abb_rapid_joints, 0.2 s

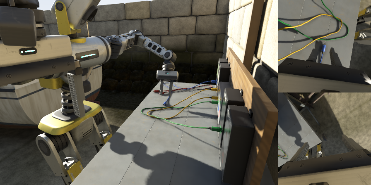R joints 116 71 -87 101 -75 115 -134, 381 -370 292, 0 0 -100, -21 -98 0, 110. L joints 62 102 -81 120 116 -60 -75, 294 346 68, 8 -49 -87, -99 -16 0, 36. Torso joints 427. Base. Camera 619 -491 422, -47 80 -36, 87 49 -4
T_ROB_R: MoveAbsJ [116.2,70.7,-87.1,100.8,-75.4,115.3,-134.4], vmax, fine, tool0;
T_ROB_R: g_MoveTo 110.0;
T_ROB_L: MoveAbsJ [62.1,102.2,-81.3,119.9,116.0,-59.5,-74.8], vmax, fine, tool0;
T_ROB_L: g_MoveTo 36.3;
Set_torso [427.3];
Set_base [0.0,0.0,0.0];

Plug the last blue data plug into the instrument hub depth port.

T_ROB_L: MoveAbsJ [62.0,102.1,-81.6,120.2,115.7,-59.1,-74.6], vmax, fine, tool0;
Set_base [0.2,0.1,0.0];
